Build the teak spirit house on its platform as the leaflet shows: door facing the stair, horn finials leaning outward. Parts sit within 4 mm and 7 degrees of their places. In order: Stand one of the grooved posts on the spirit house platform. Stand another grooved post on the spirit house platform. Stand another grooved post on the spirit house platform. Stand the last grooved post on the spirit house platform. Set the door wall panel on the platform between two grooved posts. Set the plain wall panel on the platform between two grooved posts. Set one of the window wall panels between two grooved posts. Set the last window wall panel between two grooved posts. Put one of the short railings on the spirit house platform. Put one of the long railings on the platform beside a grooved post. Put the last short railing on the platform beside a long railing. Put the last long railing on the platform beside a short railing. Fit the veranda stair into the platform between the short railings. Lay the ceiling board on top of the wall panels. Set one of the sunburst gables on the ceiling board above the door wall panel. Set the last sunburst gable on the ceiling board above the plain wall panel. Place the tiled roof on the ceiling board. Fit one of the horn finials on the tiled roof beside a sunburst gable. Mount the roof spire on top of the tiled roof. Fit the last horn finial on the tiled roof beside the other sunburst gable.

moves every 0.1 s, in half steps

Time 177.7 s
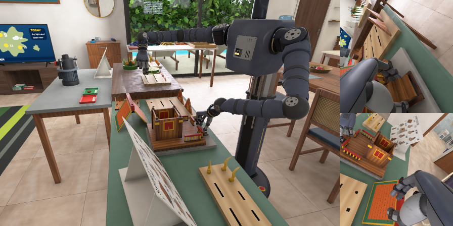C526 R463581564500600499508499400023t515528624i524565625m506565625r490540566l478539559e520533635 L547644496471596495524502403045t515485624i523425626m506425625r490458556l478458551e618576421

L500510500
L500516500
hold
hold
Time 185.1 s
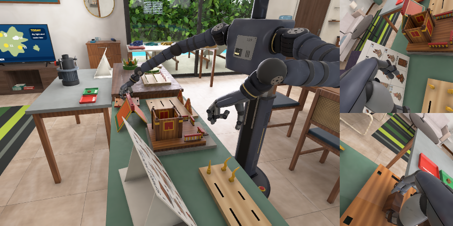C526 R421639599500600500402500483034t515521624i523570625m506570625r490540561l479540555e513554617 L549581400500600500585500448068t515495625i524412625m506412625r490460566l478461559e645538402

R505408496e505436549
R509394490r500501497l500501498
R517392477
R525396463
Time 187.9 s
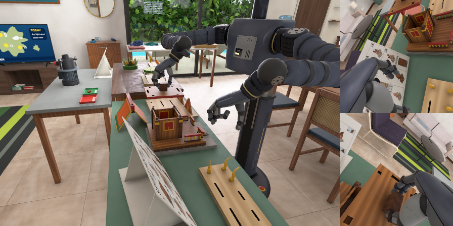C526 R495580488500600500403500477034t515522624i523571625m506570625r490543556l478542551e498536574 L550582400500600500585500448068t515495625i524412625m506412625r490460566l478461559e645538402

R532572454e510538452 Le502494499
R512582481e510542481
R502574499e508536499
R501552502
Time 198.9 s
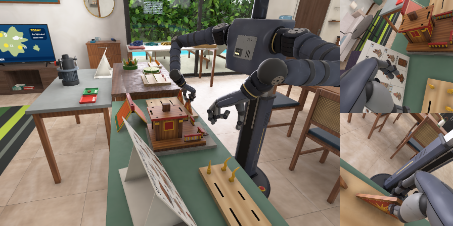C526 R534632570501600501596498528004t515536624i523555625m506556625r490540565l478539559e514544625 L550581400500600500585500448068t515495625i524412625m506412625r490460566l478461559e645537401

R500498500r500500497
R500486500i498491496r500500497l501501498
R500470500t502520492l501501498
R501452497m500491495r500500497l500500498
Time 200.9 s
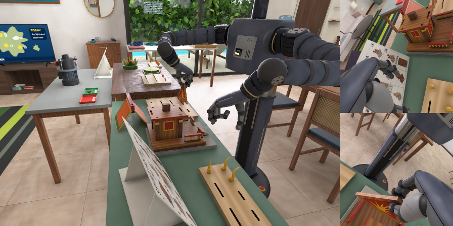C526 R520584504502600501597498525003t515538624i524555625m505555625r490542556l478542551e498533571 L550581400500600500585500448068t515495625i524412625m506412625r490460566l478461559e645537401

R480498411
R486508433e515498431
R490518457e512500457
R493514481
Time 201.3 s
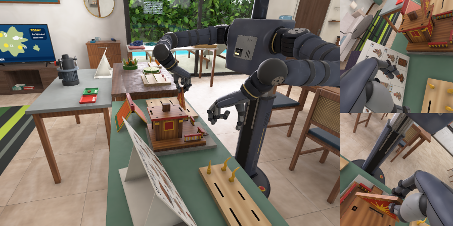C526 R516585489502600501597498525003t515538624i524555625m505555625r490542556l478542551e501533556 L550582399500600500585500448068t515495625i524412625m506412625r490460566l478461559e645537401

hold
hold
hold
R501506502497496499500
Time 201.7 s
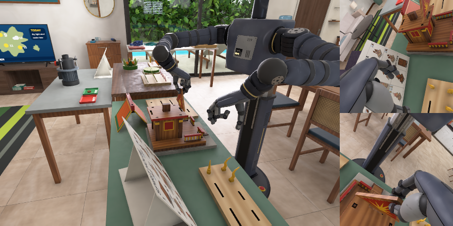C526 R516586489502600500597498525003t515538624i524555625m505555625r490542556l478542551e501534555 L550581400500600500585500448068t515495625i524412625m506412625r490460566l478461559e645537401

R501514502497494499500
R501514502497494499500
R500512500
R500512500
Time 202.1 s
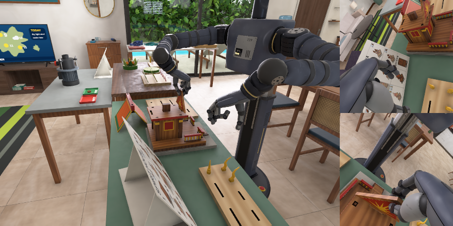C526 R516589489502600499596498529003t515538624i524555625m505555625r490542556l478542551e502535555 L550582400500600500585500448068t515495625i524412625m506412625r490460566l478461559e645537401

R500514500
hold
R500502500
hold
hold
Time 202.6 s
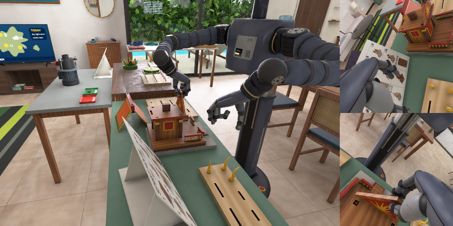C526 R516591489502600499596498529003t515538624i524555625m505555625r490542556l478542551e502536555 L550582400500600500585500448068t515495625i524412625m506412625r490460566l478461559e645537401

R501504502
R501508502
R500508500
R500506500t501515495i498493498m500492496r500501500
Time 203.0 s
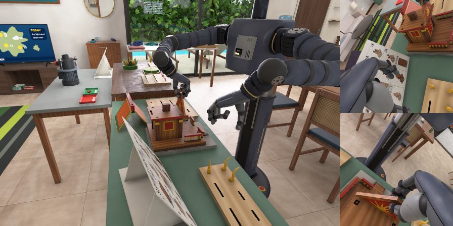C526 R516592489502600499596498529003t515538624i524555625m505555625r490542556l478542551e502537555 L550582400500600500585500448068t515495625i524412625m506412625r490460566l478461559e645537401

Rt500505499i499498500m500497499r500501500
Rt500499500i500501500m500501500r500499500
Rt500498500i501502500m500502500r500499500
Rt500497500i501504500m500504500
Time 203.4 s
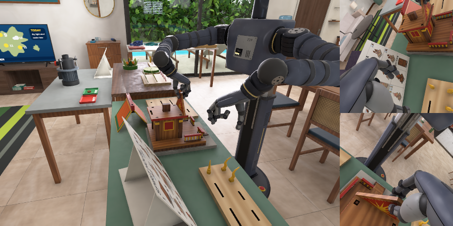C526 R516592489502600499596498529007t515535624i524557625m506557625r490542556l478542551e502537555 L550582400500600500585500448068t515495625i524412625m506412625r490460566l478461559e645537401

Rt500496500i500504500m500504500
Rt500492500i500508500m500509500r500500503l500499503
Rt500494500r500499503
Rr500499507l501498506
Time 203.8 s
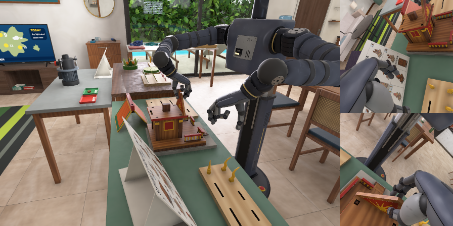C526 R516592489502600499596498529022t515528624i524565625m506565625r490541559l478541553e502537555 L550581400500600500585500448068t515495625i524412625m506412625r490460566l478461559e645537401

Ri500502500m501502500l501499503
R500498500
R500480500r500499503l500500502
R501458504r500500502l500500503
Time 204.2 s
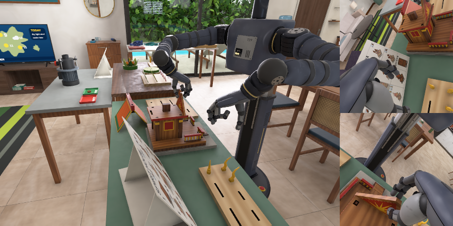C526 R516590489502600499596498529024t515528624i524566625m507566625r490540564l478539557e502537555 L550582400500600500585500448068t515495625i524412625m506412625r490460566l478461559e645537401

R501442521r500500502l500500502e489468523
R501436542l500500502e484462544
R502450574r500500501
R505470599
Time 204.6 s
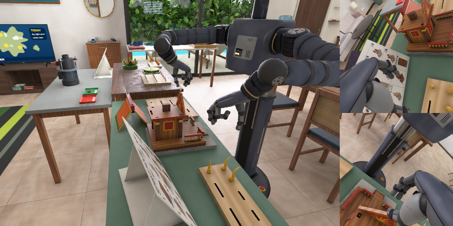C526 R517579497502600499596499529024t515528624i524566625m507566625r490540566l478539559e499530564 L550582399500600500585500448068t515495625i524412625m506412625r490460566l478461559e645537401

R505486611
R504496614502502499500l501500500e497500614
R506504613e505496611
R506508613e513496610
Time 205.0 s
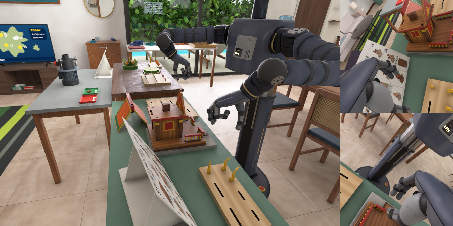C526 R518578524502600499596499528024t515528624i524566625m507566625r490540566l479539559e498530588 L550582400500600500585500448068t515495625i524412625m506412625r490460566l478461559e645537401

R506512613
R506516613
R506520613
R505522611
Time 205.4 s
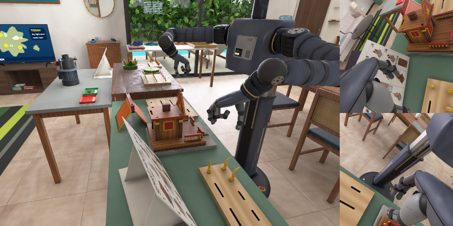C526 R519581545502600499596499528024t515528624i524566625m507566625r490540566l479539559e504531612 L550581400500600500585500448068t515495625i524412625m506412625r490460566l478461559e645537401

R506522609
R506526609
R505530607
R505534607503500501500
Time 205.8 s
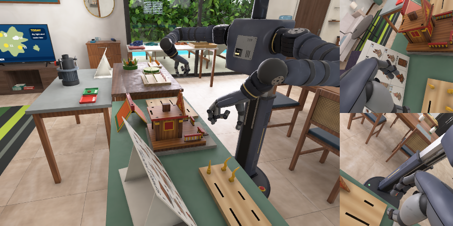C526 R520587571502600499596498528024t515528624i524566625m507566625r490540566l479539559e517530632 L550581400500600500585500448068t515495625i524412625m506412625r490460566l478461559e645537401

R505538605
R504542603
R505548600502500499500
R504554597
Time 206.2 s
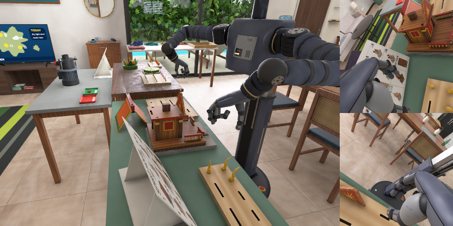C526 R522597593502600500596498528024t515528624i524566625m507566625r490540566l479539559e532527646 L550581400500600500585500448068t515495625i524412625m506412625r490460566l478461559e645537401

R504562590
R503568584
R504576569
R502578551
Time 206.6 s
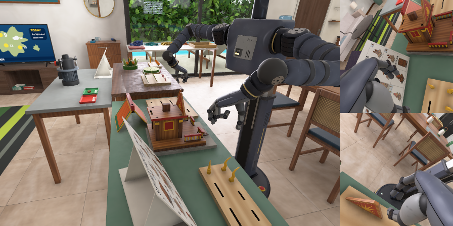C526 R522612609502600500596498528024t515528624i524566625m507566625r490540566l479539559e539525651 L550581400500600500585500448068t515495625i524412625m506412625r490460566l478461559e645537401

R500568530
R501552515
R501528504501500502500
hold
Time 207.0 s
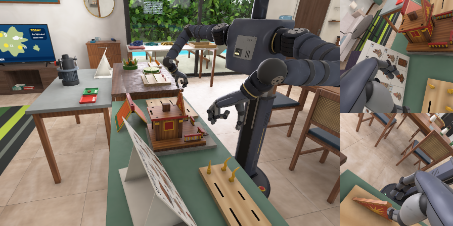C526 R522621612502600500596498528024t515528624i524566625m507566625r490540566l479539559e537526649 L549582400500600500585500448068t515495625i524412625m506412625r490460566l478461559e645537401

hold
hold
hold
hold
R500518500
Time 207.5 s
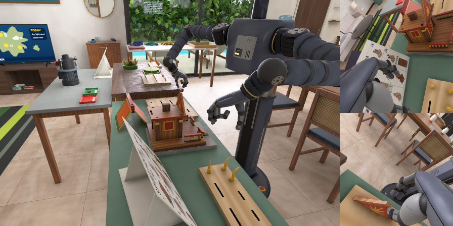C526 R522621612501600500596499528024t515528624i524566625m507566625r490540566l479539559e537526649 L550581400500600500585500448068t515495625i524412625m506412625r490460566l478461559e645537401

R500534500
R500540500
R498538501
R500532500
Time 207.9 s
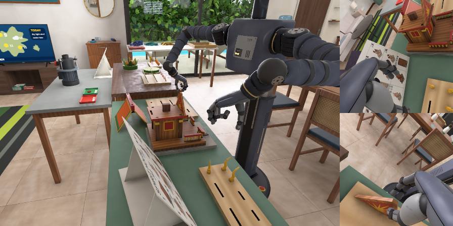C526 R522629612501600500596499528024t515528624i524566625m507566625r490540566l479539559e533529647 L550581400500600500585500448068t515495625i524412625m506412625r490460566l478461559e645537401

R502524499
hold
R500502500
hold
R500500500t500505500i500495500m500496500
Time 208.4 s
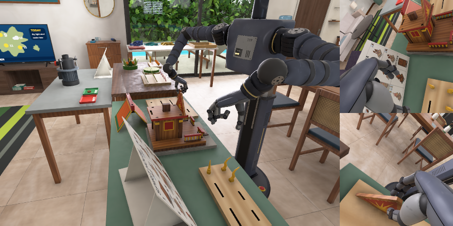C526 R522632612501600500596499528024t515528624i524566625m507566625r490540566l479539559e532530646 L550581400500600500585500448068t515495625i524412625m506412625r490460566l478461559e645537401

hold
Ri500495500m500496500
Rt500504500i500495500m500496500
Rt500504500i500495500m500496500
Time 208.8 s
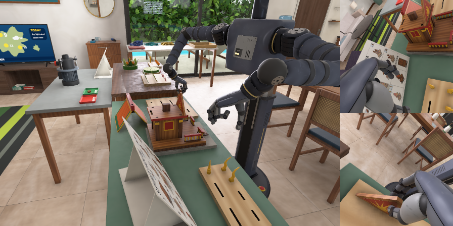C526 R522632612501600500596499528013t515533624i524560625m507562625r490540566l479539559e532530646 L550581400500600500585500448068t515495625i524412625m506412625r490460566l478461559e645537401

Rt500504500i500495500m500496500
Rt500504500i500495500m500496500
Rt500504500i500494500m500496500
Rt500499500i500499500m500496501
